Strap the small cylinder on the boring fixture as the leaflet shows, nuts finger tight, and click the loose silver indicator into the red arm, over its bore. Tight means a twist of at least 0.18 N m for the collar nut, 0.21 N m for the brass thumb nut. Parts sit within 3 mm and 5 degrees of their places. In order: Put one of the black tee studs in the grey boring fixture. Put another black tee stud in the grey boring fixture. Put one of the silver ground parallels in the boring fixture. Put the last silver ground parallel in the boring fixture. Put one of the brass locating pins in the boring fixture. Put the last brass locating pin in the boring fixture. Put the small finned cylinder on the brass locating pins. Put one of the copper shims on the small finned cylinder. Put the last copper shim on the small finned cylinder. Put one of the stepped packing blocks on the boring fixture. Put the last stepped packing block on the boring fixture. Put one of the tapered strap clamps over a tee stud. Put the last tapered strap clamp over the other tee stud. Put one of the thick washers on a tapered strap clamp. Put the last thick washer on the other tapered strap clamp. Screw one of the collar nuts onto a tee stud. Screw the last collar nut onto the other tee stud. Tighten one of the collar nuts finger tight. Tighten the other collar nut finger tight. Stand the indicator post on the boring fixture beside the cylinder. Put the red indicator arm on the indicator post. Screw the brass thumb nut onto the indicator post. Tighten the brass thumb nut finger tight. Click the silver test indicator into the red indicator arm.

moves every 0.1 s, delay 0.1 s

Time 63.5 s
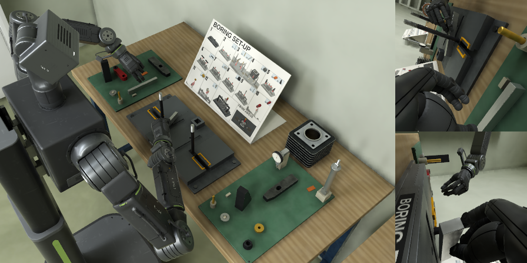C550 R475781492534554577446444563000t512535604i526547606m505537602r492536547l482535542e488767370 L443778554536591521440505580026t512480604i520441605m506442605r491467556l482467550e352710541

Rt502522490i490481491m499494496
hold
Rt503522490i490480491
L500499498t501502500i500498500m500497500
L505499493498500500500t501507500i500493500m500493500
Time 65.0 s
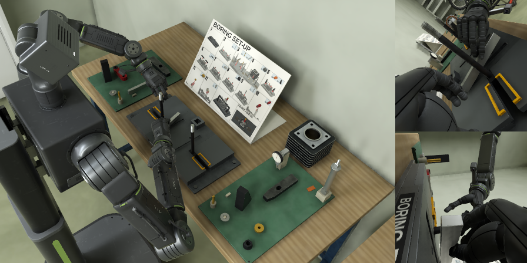C550 R475781492534554577446444563000t512533605i521549607m504536602r492536547l482535542e488767370 L471777521525596486436528572040t513487604i520434605m506435605r491467556l482467550e378714548

L529499462488501502500
L518499476492500501500
hold
L503499494498500500500
hold
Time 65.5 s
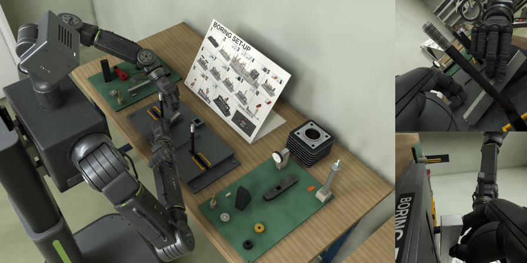C550 R475781492534554577446444563000t512533605i521549607m504536601r492536547l482535542e488768370 L479777511523594475436534569040t513487604i520434605m506435605r491467556l482467550e387717547

hold
Rt507523489
hold
R499497499501502501500
R499496498502504502500
R498496498504508503500
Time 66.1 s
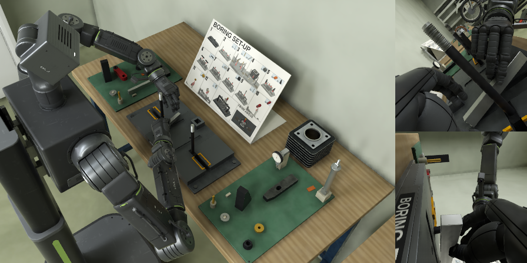C550 R475781492535554577447444563000t512533605i521549607m504536601r492536547l482535542e487768370 L479777511523594474436535569040t513487604i520434605m506435605r491467556l482467550e387717547

R498498497505511504500
R498499498506513505500
R498500497507514505500
R499501497507515505500
R499502497507515505500
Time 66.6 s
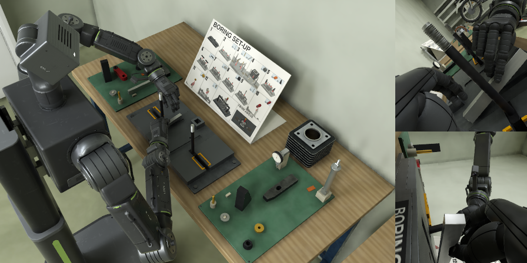C550 R475780491542551575460436566000t512533605i521549607m504536601r492536547l482535542e469776369 L479777511523594474436535569040t513487604i520434605m506435605r491467556l482467550e387717547

R499502497507514504500
R498501497506513503500
R499501497504509502500t508524489i494476488
hold
hold
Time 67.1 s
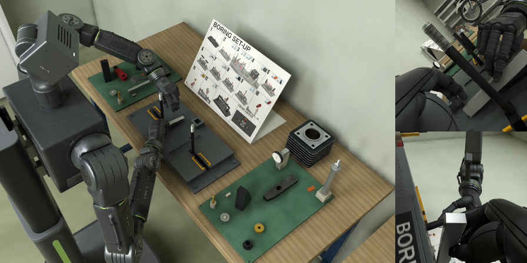C550 R475781490552548571474430566000t513533605i521549607m504536601r492536547l482535542e448780370 L479777511523594474436535569040t513487604i520434605m506435605r491467556l482467550e388717547

R500499499501501500500
R499499499
hold
hold
hold
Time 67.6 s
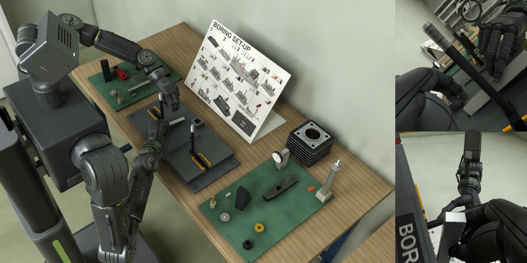C550 R475781490553547571475429566000t513533605i521549607m504535601r492536547l482535542e446780370 L479777511523594474436535569040t513487604i520434605m506435605r491467556l482467550e388717547

R501500499500498500500
R503501498500497499500
R504502499500496499500
R504503499499497499500
R503503500499497499500
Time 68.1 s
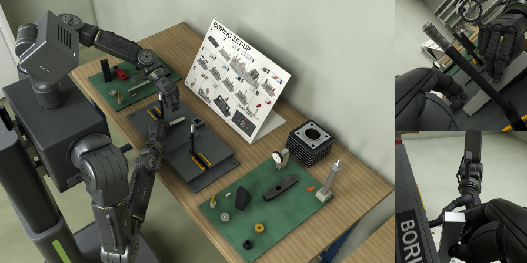C550 R476782490551547572472430565000t513533605i521549607m504535601r492536547l482535542e450780370 L479777511523594474436535569040t513487604i520434605m506435605r491467556l482467550e388717547

R502503500498498498500
R500502500498498498500
R500502500498498498500
R499502499498498498500
R499502499498498498500
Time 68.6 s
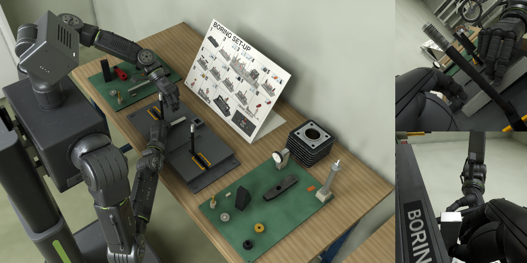C550 R477783491550547572469432566000t513533605i521549607m504535601r492536547l482535542e455779369 L479777511523594474436535569040t513487604i520434605m506435605r491467556l482467550e388717547

R499502499497499498500
R500501499497499498500
R500500498497500498500t509524489i494475487
R500499498496500497500
R500499499495500496500
